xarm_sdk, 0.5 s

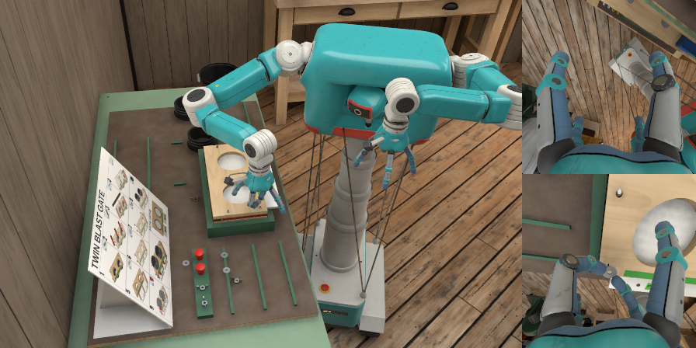R 426 -303 108, -1 0 -100, -96 30 1, 15, tips 0 -14 111, 79 0 120, 0 14 111, -79 0 120. L 418 27 294, 0 0 -100, 0 -100 0, 126, tips 0 73 123, 73 0 123, 0 -73 123, -73 0 123. Base. Camera 1444 -152 1135, -74 -11 -67, -16 99 2
right.set_servo_cartesian([425.8, -303.0, 108.3, 179.6, -0.3, -107.2])
right.set_gripper_position(99)
right.move_thumb(0.0, -14.2, 111.1)
right.move_index(78.9, 0.0, 120.1)
right.move_middle(0.0, 13.9, 111.0)
right.move_ring(-79.3, 0.0, 120.4)
left.set_servo_cartesian([418.4, 27.1, 293.5, 180.0, 0.1, 0.0])
left.set_gripper_position(850)
left.move_thumb(0.0, 72.7, 123.1)
left.move_index(72.8, 0.0, 123.1)
left.move_middle(0.0, -72.8, 123.1)
left.move_ring(-72.8, 0.0, 123.1)
base.move(0.0, 0.0, 0.0)

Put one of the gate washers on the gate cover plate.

right.set_servo_cartesian([426.7, -296.5, 98.9, 179.6, -0.1, -105.9])
right.set_gripper_position(0)
right.move_thumb(0.0, -10.9, 108.8)
right.move_index(78.6, 0.0, 120.2)
right.move_middle(0.0, 8.4, 107.9)
right.move_ring(-79.2, 0.0, 120.5)
left.set_servo_cartesian([418.4, 26.9, 294.2, 180.0, 0.1, 0.0])
